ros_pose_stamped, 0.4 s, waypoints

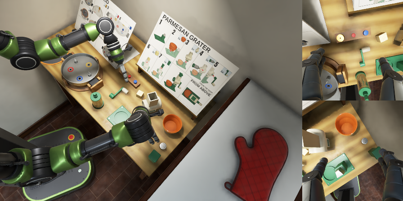R 609 -201 169, 32 -8 -94, -8 -99 6, 125, tips 0 -72 146, 12 71 147, -12 71 147. L 591 148 129, 7 -5 -100, 13 -99 6, 126, tips 0 75 145, 12 -74 147, -12 -74 147. Camera 442 -413 961, 25 37 -90, 92 -38 10
right_pose: {position: {x: 0.6090, y: -0.2006, z: 0.1692}, orientation: {x: 0.985, y: -0.035, z: 0.163, w: 0.036}}
right_gripper: {position: 0.1250}
right_thumb: {thumb_x: 0.0000, thumb_y: -0.0715, thumb_z: 0.1460}
right_index: {index_x: 0.0115, index_y: 0.0706, index_z: 0.1469}
right_middle: {middle_x: -0.0115, middle_y: 0.0706, middle_z: 0.1469}
left_pose: {position: {x: 0.5910, y: 0.1477, z: 0.1288}, orientation: {x: 0.997, y: 0.067, z: 0.034, w: 0.030}}
left_gripper: {position: 0.1261}
left_thumb: {thumb_x: 0.0000, thumb_y: 0.0752, thumb_z: 0.1454}
left_index: {index_x: 0.0115, index_y: -0.0741, index_z: 0.1465}
left_middle: {middle_x: -0.0115, middle_y: -0.0741, middle_z: 0.1465}

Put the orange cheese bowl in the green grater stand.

right_pose: {position: {x: 0.7249, y: -0.1913, z: 0.0937}, orientation: {x: 0.968, y: -0.126, z: 0.214, w: 0.027}}
right_gripper: {position: 0.1254}
right_thumb: {thumb_x: 0.0000, thumb_y: -0.0718, thumb_z: 0.1459}
right_index: {index_x: 0.0115, index_y: 0.0712, index_z: 0.1471}
right_middle: {middle_x: -0.0115, middle_y: 0.0712, middle_z: 0.1471}
left_pose: {position: {x: 0.5914, y: 0.1482, z: 0.1282}, orientation: {x: 0.997, y: 0.067, z: 0.034, w: 0.030}}
